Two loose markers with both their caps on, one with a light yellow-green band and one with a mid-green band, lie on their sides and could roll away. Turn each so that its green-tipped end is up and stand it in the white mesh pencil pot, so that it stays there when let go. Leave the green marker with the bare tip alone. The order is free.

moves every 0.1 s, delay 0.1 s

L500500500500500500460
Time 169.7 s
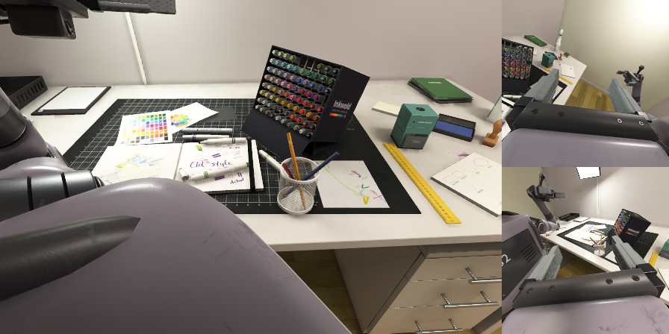C539 R583525272430507571571493570094e598576193 L485503325597509522524472407094e415565335

L501504503500501500460
L504511508499503501460
L506520513497506502500
L508526517495510504460
L509531520493512506483
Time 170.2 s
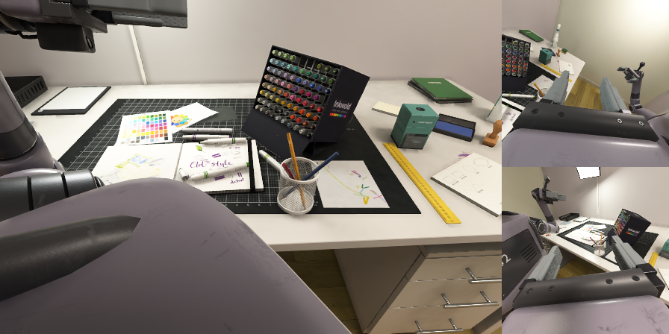C539 R583525272430507571571493570094e598576193 L487509329598512516519470407050e416571332

L510536523491514508500
L510540525490513510500
L510543528491511513500
L510546530493507516500e492494496
L510547531495503518500e490488500
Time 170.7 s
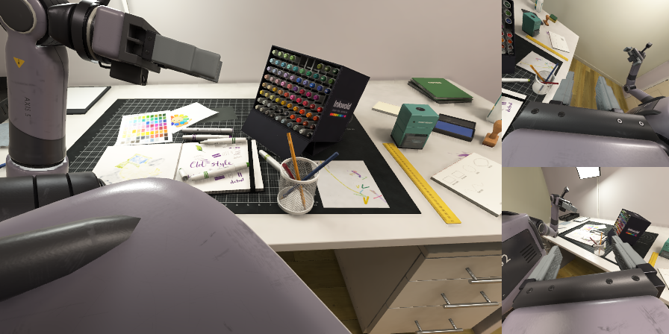C539 R583525272430507571571493570094e598576193 L492529342595530491505457410042e416578326

L508547532498500519500e491485503
L508546532501498519500
L507547533503497520500
L506546532504497520500
L505545532506497519500
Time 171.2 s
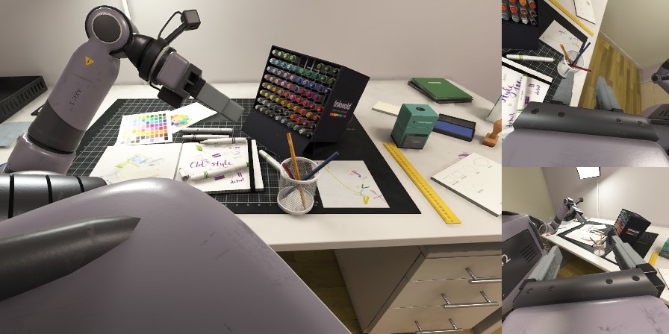C539 R583525272430507571571493570094e598576193 L497554359579560492520461410042e412571328

L504544531507497519500
L503542529507498519500
L502539528507498518500
L501537526507498518500
L499535525506499519500
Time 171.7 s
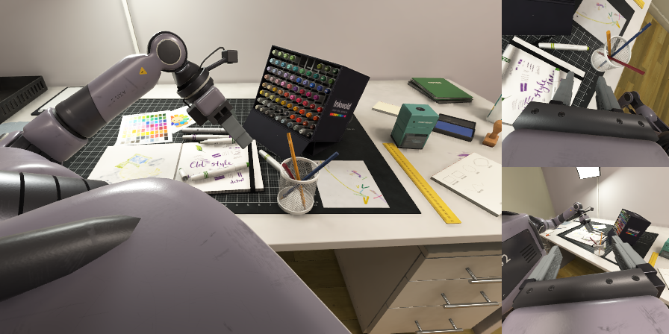C539 R583525272430507571571493570094e598576193 L498577374555584503533481408042e413561334

L499532522505499518500
L499528519504500516500
L499524516503500512500
L500518513502500508500
L500512508
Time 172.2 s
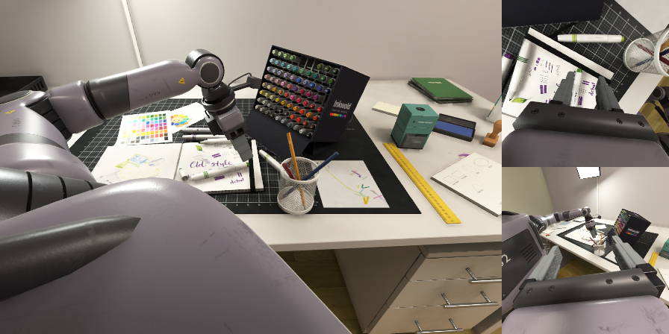C539 R583525272430507571571493570094e598576193 L498592384530595510536498407042e418548343

L500505504501500502500
hold
hold
L500501500
L499506500
